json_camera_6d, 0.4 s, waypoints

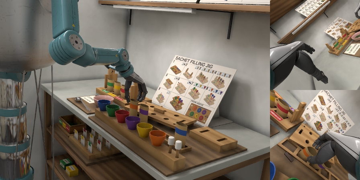R -4 41 1329, -7 96 26, 83 -9 56, 42, tips 15 18 124, 21 75 126, 4 75 125. L -490 -219 1692, 43 82 36, -86 50 -10, 96, tips 15 12 123, 21 -106 124, 4 -106 125. Base. Camera 495, 7 -96 -26
{"right": {"position": [-0.004, 0.041, 1.329], "rotation": [-0.560, -0.252, 0.789, 0.825, -0.089, 0.558], "gripper": 0.042, "thumb": [0.015, 0.018, 0.124], "index": [0.021, 0.075, 0.126], "middle": [0.004, 0.075, 0.125]}, "left": {"position": [-0.490, -0.219, 1.692], "rotation": [0.265, 0.268, -0.926, -0.861, 0.499, -0.102], "gripper": 0.096, "thumb": [0.015, 0.012, 0.123], "index": [0.021, -0.106, 0.124], "middle": [0.004, -0.106, 0.125]}, "base": [0.000, 0.000, 0.000]}

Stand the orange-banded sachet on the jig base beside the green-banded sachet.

{"right": {"position": [-0.005, 0.052, 1.333], "rotation": [-0.561, -0.252, 0.789, 0.825, -0.090, 0.557], "gripper": 0.041, "thumb": [0.015, 0.020, 0.124], "index": [0.021, 0.073, 0.126], "middle": [0.004, 0.074, 0.125]}, "left": {"position": [-0.490, -0.219, 1.692], "rotation": [0.265, 0.268, -0.926, -0.861, 0.499, -0.102], "gripper": 0.096, "thumb": [0.015, 0.012, 0.123], "index": [0.021, -0.106, 0.124], "middle": [0.004, -0.106, 0.125]}, "base": [0.000, 0.000, 0.000]}
